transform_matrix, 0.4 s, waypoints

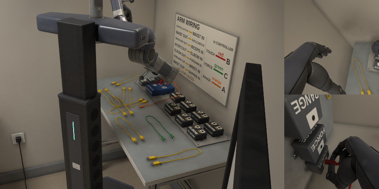R 714 -48 853, 59 -50 -64, 65 76 0, 1, tips 16 35 106, 19 57 109, 7 45 63, -10 43 55, -22 42 51. L 575 160 1213, 0 0 -100, -100 0 0, 96, tips 15 12 123, 21 -106 124, 4 -106 125, -13 -107 122, -28 -104 102. Base. Camera -1089 -806 1637, 81 40 -43, 46 -89 3
right matrix: -0.489 0.646 0.587 0.714 0.413 0.764 -0.496 -0.048 -0.768 0.000 -0.640 0.853; gripper: 0.001; thumb: 0.016 0.035 0.106; index: 0.019 0.057 0.109; middle: 0.007 0.045 0.063; ring: -0.010 0.043 0.055; little: -0.022 0.042 0.051
left matrix: 0.000 -1.000 -0.002 0.575 -1.000 0.000 0.001 0.160 -0.001 0.002 -1.000 1.213; gripper: 0.096; thumb: 0.015 0.012 0.123; index: 0.021 -0.106 0.124; middle: 0.004 -0.106 0.125; ring: -0.013 -0.107 0.122; little: -0.028 -0.104 0.102
base: 0.000 0.000 0.000

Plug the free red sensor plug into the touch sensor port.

right matrix: -0.489 0.646 0.586 0.709 0.412 0.763 -0.498 -0.045 -0.769 -0.002 -0.640 0.868; gripper: 0.023; thumb: 0.016 0.020 0.107; index: 0.017 0.075 0.107; middle: 0.007 0.043 0.074; ring: -0.010 0.040 0.066; little: -0.021 0.039 0.059
left matrix: 0.000 -1.000 -0.003 0.575 -1.000 0.000 0.002 0.160 -0.002 0.003 -1.000 1.213
